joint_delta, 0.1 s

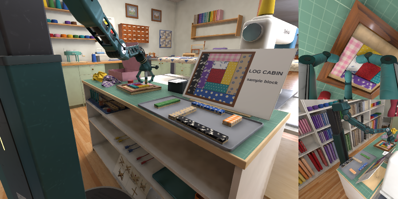R joints -6 47 49 -27 -65 -138, 672 17 33, -1 -1 -100, -85 52 0, 45, tips 0 -33 137, 26 15 136, -25 15 136. Torso joints 648. Base. Camera -315 -451 261, 87 39 -31, 41 -91 -1

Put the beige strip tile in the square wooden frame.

R500500500500500500503t500500500i502502500m498501500 B500500500
